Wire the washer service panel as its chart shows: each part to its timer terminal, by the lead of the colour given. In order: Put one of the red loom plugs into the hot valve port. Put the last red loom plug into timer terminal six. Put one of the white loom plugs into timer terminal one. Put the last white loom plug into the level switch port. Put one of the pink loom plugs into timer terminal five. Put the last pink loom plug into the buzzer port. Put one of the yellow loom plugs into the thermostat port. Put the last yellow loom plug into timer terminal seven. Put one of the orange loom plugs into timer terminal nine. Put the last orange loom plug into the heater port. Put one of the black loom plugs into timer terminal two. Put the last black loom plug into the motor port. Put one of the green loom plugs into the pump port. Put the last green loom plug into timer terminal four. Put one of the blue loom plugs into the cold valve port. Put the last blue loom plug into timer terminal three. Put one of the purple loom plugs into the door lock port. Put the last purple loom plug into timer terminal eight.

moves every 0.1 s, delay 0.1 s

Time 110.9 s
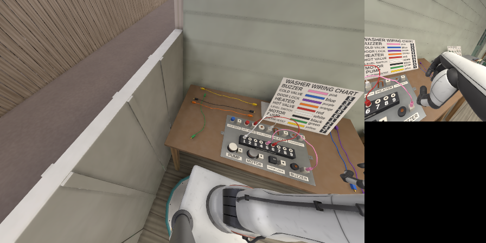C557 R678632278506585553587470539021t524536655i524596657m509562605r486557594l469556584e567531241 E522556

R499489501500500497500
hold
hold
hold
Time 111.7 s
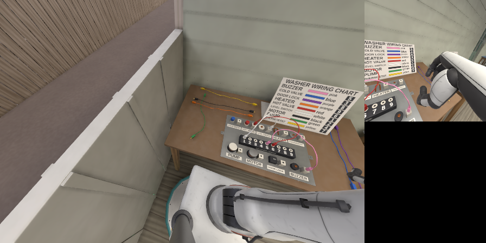C557 R678627278510584553586466539021t524536655i524596657m509562605r486557594l469556584e560529242 E522556

B466505500
B466505500
B477503500
hold
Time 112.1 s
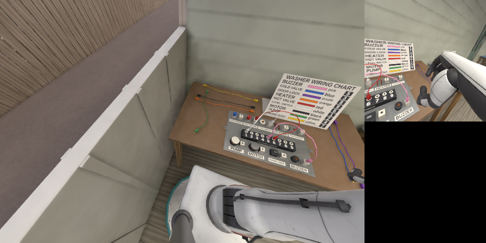C557 R678626279510584553586466539021t524537655i524596657m509562605r486557594l469556584e561529244 E522556

hold
hold
hold
hold
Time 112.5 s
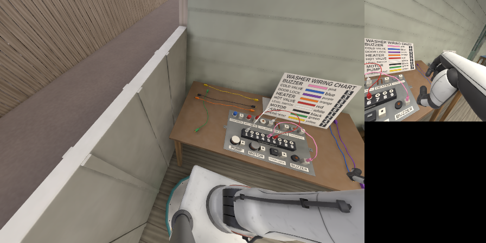C557 R678627278510584553586466539021t524537655i524596657m509562605r486557594l469556584e560529242 E522556

hold
hold
R497493505
R494487512499499499500
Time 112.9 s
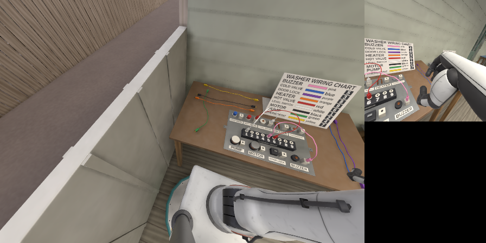C557 R678626279510584553586466539021t524537655i524596657m509562605r486557594l469556584e560529242 E522556

R488489526497497497500
R483494538495494496500
R478497548493492494500
R476498554492491493500
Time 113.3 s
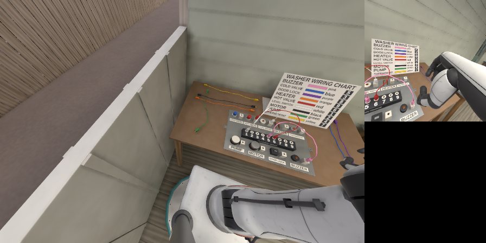C557 R672623291510587548581465546021t524537655i524596657m509562605r486557594l469556584e553529244 E522556

R474499558492490492500
R474499557492490491500
R473500556491490490500
R472500558491489489500
